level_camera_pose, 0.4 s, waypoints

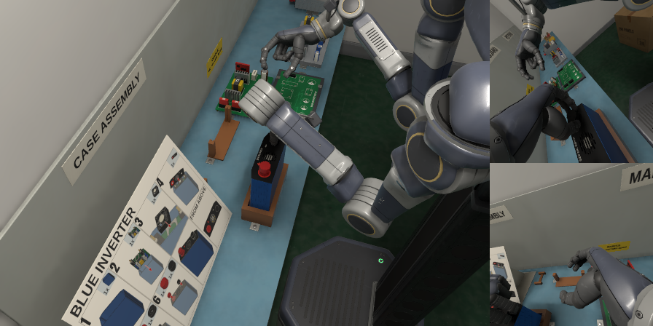R 96 697 862, -40 64 -65, -85 0 52, 50, tips 15 14 124, 24 79 125, 6 80 125, -10 40 66, -21 39 60. L 91 751 673, -1 100 0, -32 0 -95, 18, tips 16 -30 124, 23 -62 125, 6 -63 125, -10 -41 57, -22 -41 52. Base. Camera 950, 2 79 62, 100 -2 0
R524674466460564435415500552050t500500500i500500500m500500500r500500500l500500500 L523688418499600500468500405018t500500500i500500500m500500500r500500500l500500500 B500500500

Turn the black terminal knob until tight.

Rr500500499 L522687419499600500424499435004t499487496i499507498m500506498l501501500
